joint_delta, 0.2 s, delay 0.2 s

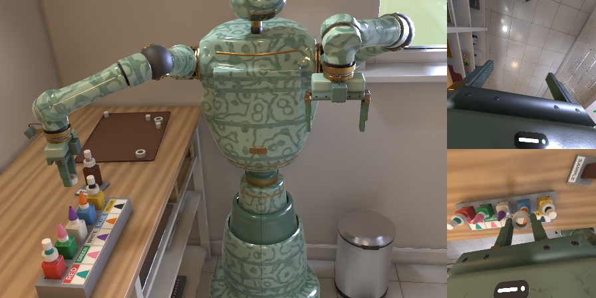R joints 118 -3 115 72 -92 -91 -128, 518 -483 1075, 0 0 -100, -100 -9 0, 35. L joints 131 29 -108 71 162 -124 83, 534 207 1240, 0 0 -100, 0 100 0, 110. Torso joints 352. Base. Camera 1537 102 1746, -86 -14 -49, -12 99 -6

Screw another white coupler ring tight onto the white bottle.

R451550525301507452568494 L500500500499500500500500 B500500500
